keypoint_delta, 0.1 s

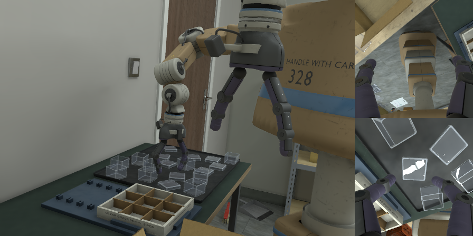R 4 355 1012, 0 100 0, 83 0 56, 61, tips 0 -39 146, 0 39 147. L 114 108 491, 0 100 0, -54 0 84, 126, tips 0 75 146, 0 -74 147. Base. Camera 422, 1 19 98, 100 -8 0

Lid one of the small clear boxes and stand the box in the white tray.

R500503500497501498504501503t500500500i500500500 L501500501499499499499500499 B500500500
